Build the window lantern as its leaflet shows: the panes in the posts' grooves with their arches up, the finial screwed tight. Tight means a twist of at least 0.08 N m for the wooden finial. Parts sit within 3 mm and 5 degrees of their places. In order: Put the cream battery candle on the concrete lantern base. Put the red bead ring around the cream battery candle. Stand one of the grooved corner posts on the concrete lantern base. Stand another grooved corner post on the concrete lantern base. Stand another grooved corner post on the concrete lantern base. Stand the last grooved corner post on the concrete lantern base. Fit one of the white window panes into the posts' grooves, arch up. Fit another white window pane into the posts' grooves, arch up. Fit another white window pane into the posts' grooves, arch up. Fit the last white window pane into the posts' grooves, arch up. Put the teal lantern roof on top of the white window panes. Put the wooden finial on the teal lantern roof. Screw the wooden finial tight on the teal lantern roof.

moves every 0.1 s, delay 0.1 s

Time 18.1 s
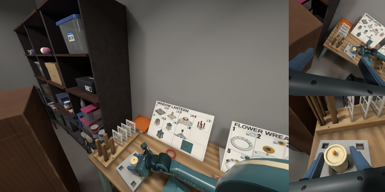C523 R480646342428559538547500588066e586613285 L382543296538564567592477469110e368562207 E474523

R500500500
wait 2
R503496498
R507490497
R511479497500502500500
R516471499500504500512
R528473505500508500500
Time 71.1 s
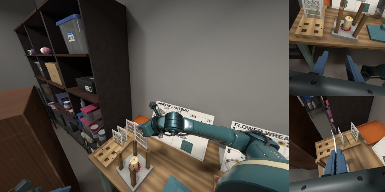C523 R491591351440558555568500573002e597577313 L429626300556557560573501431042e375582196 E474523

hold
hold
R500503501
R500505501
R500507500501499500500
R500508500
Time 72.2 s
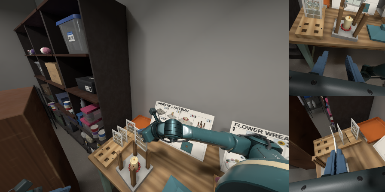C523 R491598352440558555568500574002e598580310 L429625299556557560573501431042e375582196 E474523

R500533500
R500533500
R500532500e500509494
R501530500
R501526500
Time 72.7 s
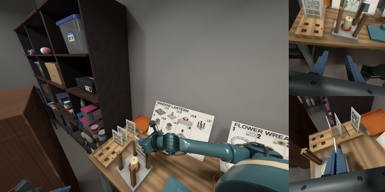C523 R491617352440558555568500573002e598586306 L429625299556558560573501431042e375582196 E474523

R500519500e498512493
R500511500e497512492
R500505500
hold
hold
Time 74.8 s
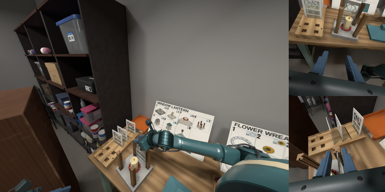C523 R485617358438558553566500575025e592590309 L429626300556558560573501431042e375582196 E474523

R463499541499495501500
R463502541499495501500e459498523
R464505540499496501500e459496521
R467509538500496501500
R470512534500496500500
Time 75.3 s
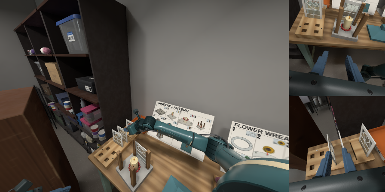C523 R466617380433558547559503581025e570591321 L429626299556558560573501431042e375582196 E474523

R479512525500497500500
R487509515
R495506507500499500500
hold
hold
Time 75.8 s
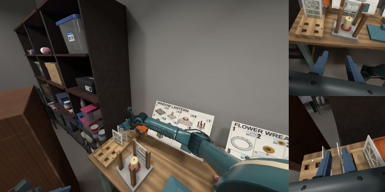C523 R456622391431558543555504583025e557590325 L429625299556558560573501431042e375582196 E474523

hold
hold
R499505500
R498510501
R497516502
R497519502500500500494
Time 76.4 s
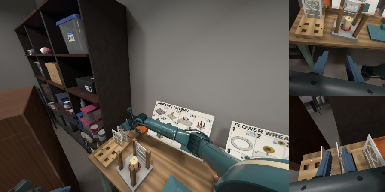C523 R456624391431558543555504584025e556590325 L429625300556557560573501431042e375582196 E474523

R498517502
R498512501
R499506501
hold
hold
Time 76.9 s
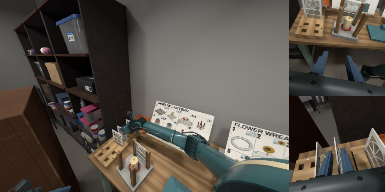C523 R455631392431558543555504584019e553592324 L429625299556557560573501431042e375582196 E474523

R500499500500500500481
hold
hold
hold
R500499500
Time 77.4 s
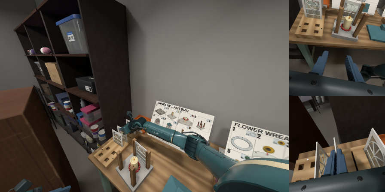C523 R455631392431558543555504584002e553592324 L429625299556557560573501431042e375582196 E474523

R500494500
R500488501
R500479501
R501473501
R501475500
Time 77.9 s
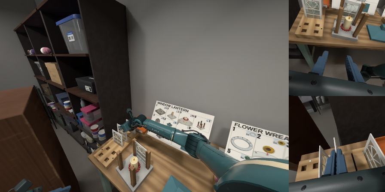C523 R455626392431558543555504584002e554591325 L429625299556557560573501431042e375582196 E474523

R500483500
R500492500
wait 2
R500500500
R500499500
R500494500500499501500
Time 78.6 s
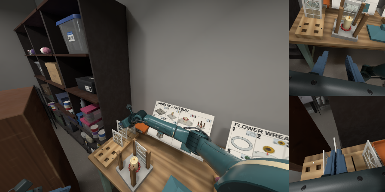C523 R455618392431558543555504584002e555588326 L429625299556557560573501431042e375582196 E474523

R500486499500497501500
R500473498500494500500
R499462497500491499500
R500454494500487499500
R501453491500485500500
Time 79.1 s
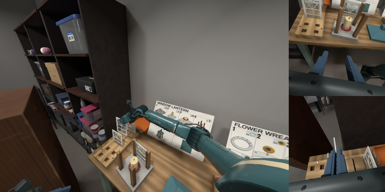C523 R455608392428558537548504588002e556584329 L429625299556557560573501431042e375582196 E474523

R503459488501483500500
R504470484501482500500
R505481481500481500500
R506489480500481500500
R507495479500481500500
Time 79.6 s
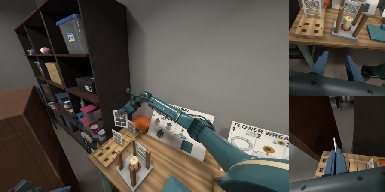C523 R457590385420558515520503598002e558576331 L429625299556557560573501431042e375582196 E474523

R508498478500482500500
R508499477500482500500
R508498477501481500500
R508498477501481500500
R508498478500482500500
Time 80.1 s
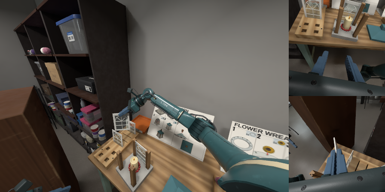C523 R461588373419558488486502599002e559576331 L429625299556557560573501431042e375582196 E474523

R509498478500482500500
R509498478500482500500
R510499478501481500500
R510500477501481500500
R511501476500482500500
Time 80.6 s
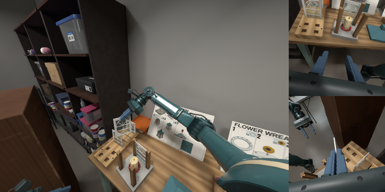C523 R466587362427558463455501589002e557575332 L429625299556557560573501431042e375582196 E474523

R511503475500482500500
R511505476500483500500
R510506478500485499500
R507507485500490499500
R504508492500495500500
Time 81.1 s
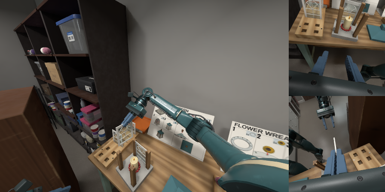C523 R471588349442558443430500571002e556576332 L429625300556557560573501431042e375582196 E474523

R501507498
R500504500
hold
hold
hold
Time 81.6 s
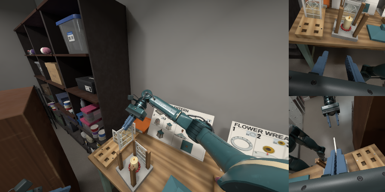C523 R472591347445558440427500568002e556577331 L429625299556557560573501431042e375582196 E474523

R501503500
R501505501
R501507501
R500508500
R500512500
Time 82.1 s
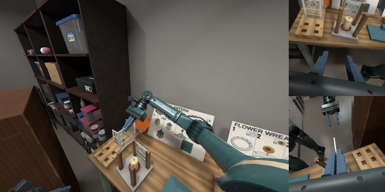C523 R472593348444558440427500568002e557578331 L429625299556557560573501431042e375582196 E474523

R500516500
R500524500
R500530500
R500533500
R500533501
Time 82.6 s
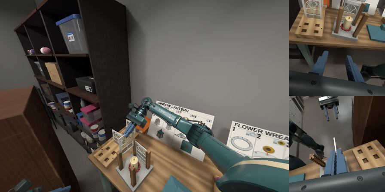C523 R472605348444558440427500568002e557582329 L429625300556557560573501431042e375582196 E474523

R500533500
R500533500
R500531500
R500527500
R500519500
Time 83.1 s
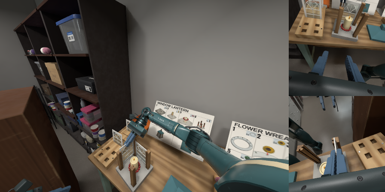C523 R472620347444558440427500568002e555588327 L429625299556558560573501431042e375582196 E474523

R500511500
R500505500
hold
hold
R500500500500500500523
hold
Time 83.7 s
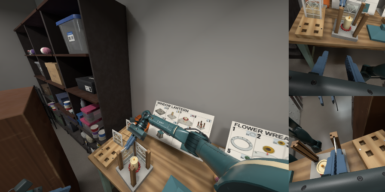C523 R472626347444558440427500568002e554589326 L429625300556557560573501431042e375582196 E474523

hold
hold
hold
hold
hold
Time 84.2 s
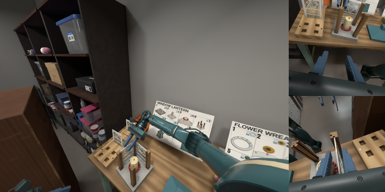C523 R472626347444558440427500568025e554589326 L429625299556557560573501431042e375582196 E474523

hold
R500494501
R501488503500501500500
R501482508500504500500
R500480514500508500500
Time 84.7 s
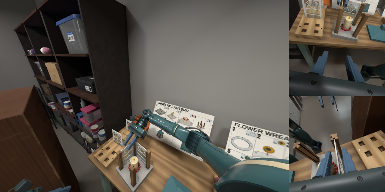C523 R473623348444558441428500569025e555589326 L429625299556557560573501431042e375582196 E474523

R499484521500513500500
R498491525499517500500
R497495527499518500500
R497497528500518500500
R497498528500518500500
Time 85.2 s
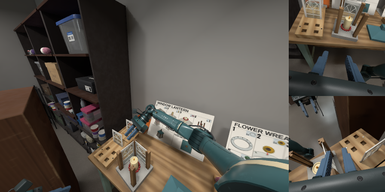C523 R472617359432557455445501584025e558586327 L429625299556557560573501431042e375582196 E474523

R497500528500518500500
R497501528499519500500
R498502529499519500500
R499502529500518500500
R499502529500518500500
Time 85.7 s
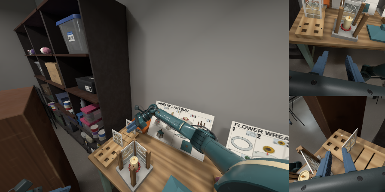C523 R470617375420557481479502598025e561586327 L429625299556557560573501431042e375582196 E474523

R498502529500518500500
R499503529500518500500
R499502528500519501500
R499502528500519501500
R499503529500518500500
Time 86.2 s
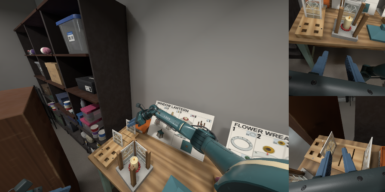C523 R470618390418557508512503599025e561586326 L429625299556557560573501431042e375582196 E474523

R499503529500518500500
R500504528499518500500
R500505527500518500500
R500505526500517500500
R501505523500515500500
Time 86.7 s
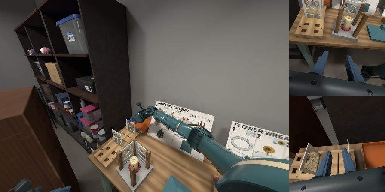C523 R469620405425557533542503591025e557585328 L429625299556558560573501431042e375582196 E474523

R501503517500511501500
R500502510500507500500
R501501505500504500500
hold
hold
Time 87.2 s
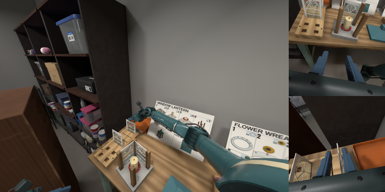C523 R470622411430557544555504583025e554585328 L429625299556557560573501431042e375582196 E474523

hold
R499504500
R498509501
R497516501500499500500
R497519502500499500494
R497517502
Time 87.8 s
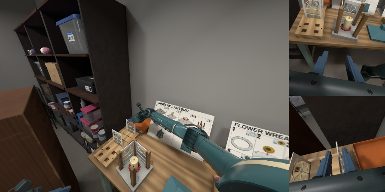C523 R469625412430557543555504584025e552586328 L429625300556557560573501431042e375582196 E474523

R497512501
R499507501
hold
hold
R500499500501500500481
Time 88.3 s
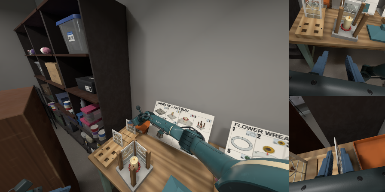C523 R468631412430557543555504584019e548587327 L429625300556557560573501431042e375582196 E474523

hold
hold
hold
R500500500
R500495500
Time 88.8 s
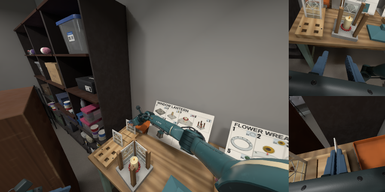C523 R468630412430557544555503584002e549588327 L429625299556557560573501431042e375582196 E474523

R501488500
R501478501
R501472501
R500475501
R500483500
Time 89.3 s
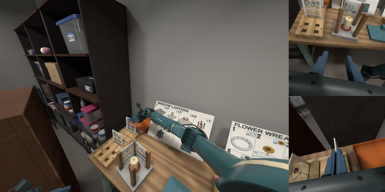C523 R468623413430557544555503584002e551585328 L429625299556557560573501431042e375582196 E474523

R500491500
hold
hold
hold
R501496497500498500500
R501489493500495500500
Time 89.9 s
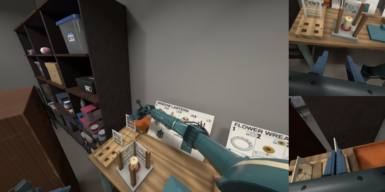C523 R468618413430557543554503584002e553583329 L429625299556557560573501431042e375582196 E474523

R502479488500490499500
R503470482500486499500
R505464478500483500500
R506462475500481500500
R506463472500480500500
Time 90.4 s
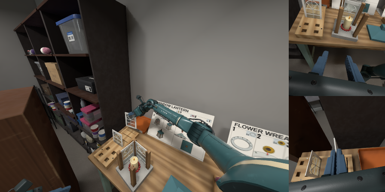C523 R470606405424557530538502593002e558579330 L429625299556557560572501431042e375582196 E474523

R506467470500480500500
R508473466500480500500
R509479463500481500500
R511485459500481500500
R512491455500480500500
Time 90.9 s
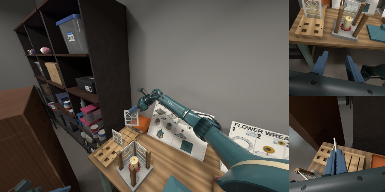C523 R473592391418557505507502600002e565575331 L429625299556557560572501431042e375582196 E474523

R513495453500480500500
R513497452500480500500
R514497452500480500500
R514498452500480500500
R515499452500480500500
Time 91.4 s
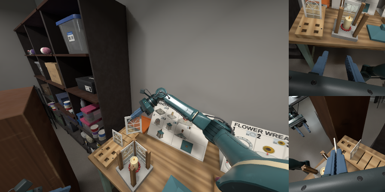C523 R480587365422557475470501595002e574576327 L429625299556557560572501431042e375582196 E474523

R515500452500481500500
R515502452500481500500
R515504454500480500500
R514505457500481500500
R513506462499484500500
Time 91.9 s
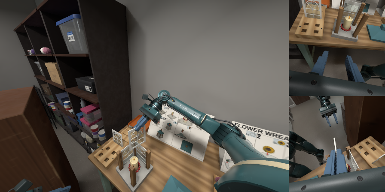C523 R488587340435557450439500579002e581578324 L429625299556557560572501431042e375582196 E474523

R509507474499489500500
R505508486500494500500
R502507495
R500504498
hold
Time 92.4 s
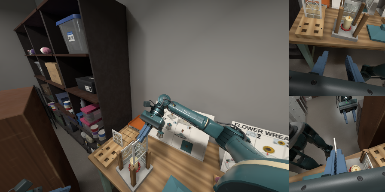C523 R492590329444557440427500568002e583579322 L429625299556557560573501431042e375582196 E474523

hold
hold
R500503501499500500500
R501505501
R501507501499500500500
R500507501
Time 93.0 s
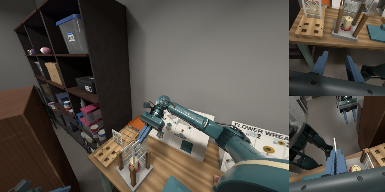C523 R492592329444556439427501568002e583580321 L429625300556557560573501431042e375582196 E474523

R499512500
R500518500
R500525500
R500530501
R500533500
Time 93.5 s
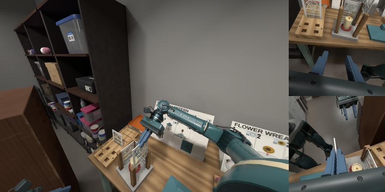C523 R492600329444556439427501568002e584582320 L429625299556557560573501431042e375582196 E474523

R500533500
R500533500
R500532500
R500530500
R500526500
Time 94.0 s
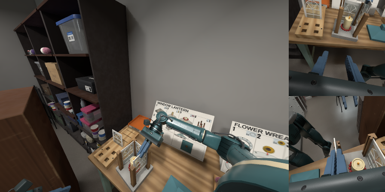C523 R492617329444556439427501568002e583588317 L429625299556558560573501431042e375582196 E474523

R500519500
R500511501
R500505501
hold
hold
